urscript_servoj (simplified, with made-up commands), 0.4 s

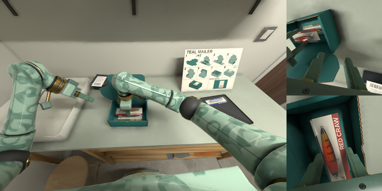R joints 62 0 -67 84 104 -135 38, 432 42 89, 0 -1 -100, -100 9 0, 46. L joints 36 33 -8 111 124 -139 57, 460 233 179, 14 -50 -85, 57 75 -34, 40. Torso joints 375. Base. Head -6 49. Camera 131 -7 549, 66 -7 -75, -10 -99 0
right: servoj([1.0882, 0.0067, -1.1628, 1.4734, 1.8135, -2.3642, 0.6587])
right: rq_move(150)
left: servoj([0.6219, 0.5800, -0.1378, 1.9294, 2.1620, -2.4221, 0.9874])
left: rq_move(162)
set_torso([0.375])
set_base([0.000, 0.000, 0.0000])
set_head([-0.1014, 0.8487])

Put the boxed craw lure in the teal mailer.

right: servoj([0.9769, -0.0150, -1.1483, 1.3956, 1.5902, -2.2313, 0.4886])
right: rq_move(156)
set_base([0.000, 0.000, 0.0005])
